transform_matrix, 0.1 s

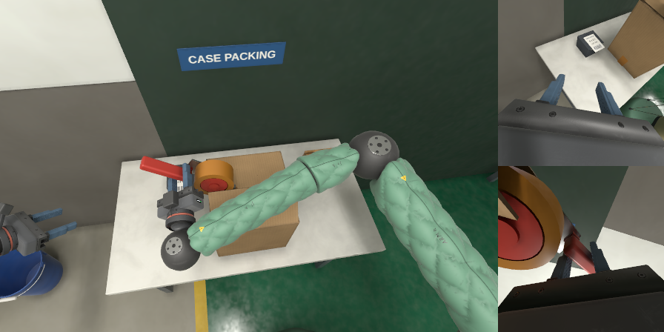R 724 314 419, 100 -8 0, 7 86 -50, 34. L 718 669 290, 49 -59 -64, -76 -64 0, 59. Camera 344 235 1014, 51 -15 -85, -24 -97 3
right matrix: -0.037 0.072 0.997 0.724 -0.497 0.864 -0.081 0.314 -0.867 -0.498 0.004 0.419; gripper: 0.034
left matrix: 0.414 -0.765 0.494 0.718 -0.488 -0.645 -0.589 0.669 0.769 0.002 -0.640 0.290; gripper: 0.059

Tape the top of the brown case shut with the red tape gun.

right matrix: -0.036 0.074 0.997 0.727 -0.434 0.897 -0.082 0.326 -0.900 -0.435 0.000 0.421; gripper: 0.000
left matrix: 0.414 -0.765 0.494 0.718 -0.487 -0.645 -0.589 0.668 0.769 0.004 -0.639 0.291
